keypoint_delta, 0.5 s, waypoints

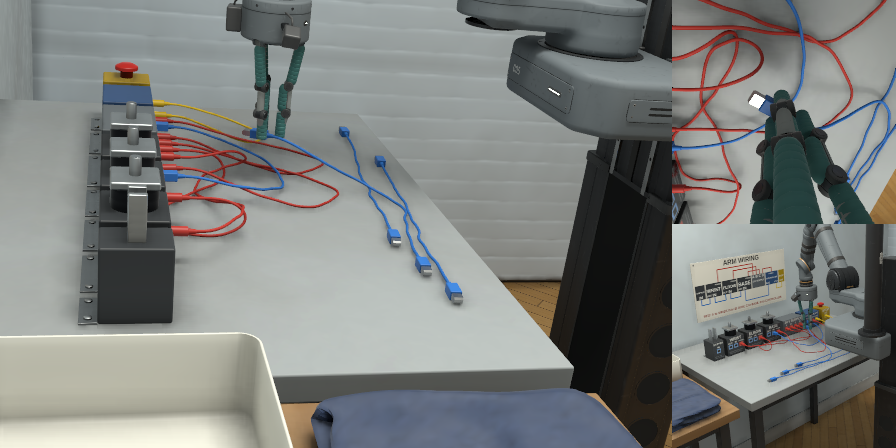R -62 400 1364, 1 100 1, 49 -1 87, 20. Base. Camera 495, 4 37 93, 99 -10 0

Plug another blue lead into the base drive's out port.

R432510381512499497480500498 B500500500
